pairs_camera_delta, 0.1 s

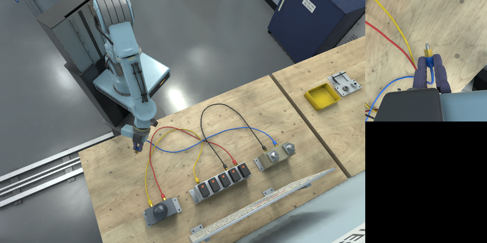R -182 112 917, -20 82 54, -94 -31 13, 12. Camera 975, 1 -42 -91

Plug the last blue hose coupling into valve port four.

position x=+20 y=-30 z=+14 rotation rx=+0.0 ry=-2.3 rz=-5.0 grip=-12
